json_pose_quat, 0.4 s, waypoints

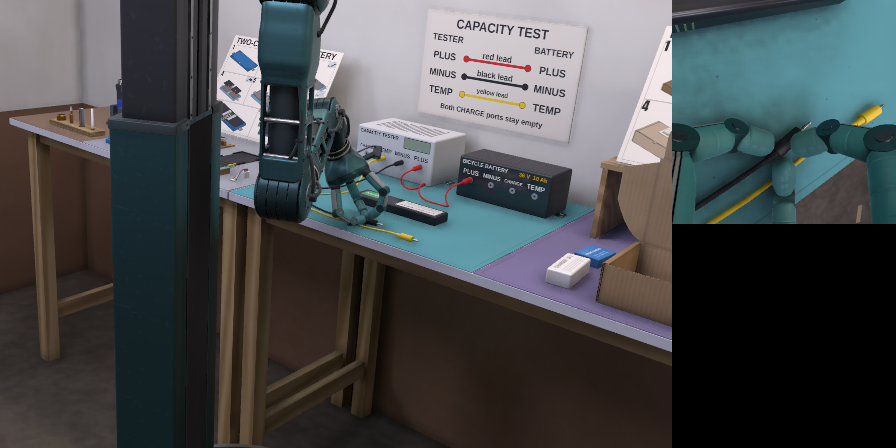R 196 285 7, 51 -13 -85, 19 -94 27, 16, tips 0 -18 136, 13 8 135, -14 8 135. Base. Camera 354 -1216 512, -14 94 -32, 98 17 7
{"arm": {"position": [0.196, 0.285, 0.007], "rotation": [0.105, 0.953, 0.129, 0.255], "gripper": 0.016, "thumb": [0.000, -0.018, 0.136], "index": [0.013, 0.008, 0.135], "middle": [-0.014, 0.008, 0.135]}, "base": [0.000, 0.000, 0.000]}

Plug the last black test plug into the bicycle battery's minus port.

{"arm": {"position": [0.196, 0.285, 0.004], "rotation": [0.104, 0.953, 0.129, 0.255], "gripper": 0.011, "thumb": [0.000, -0.015, 0.134], "index": [0.010, 0.005, 0.134], "middle": [-0.011, 0.006, 0.134]}}
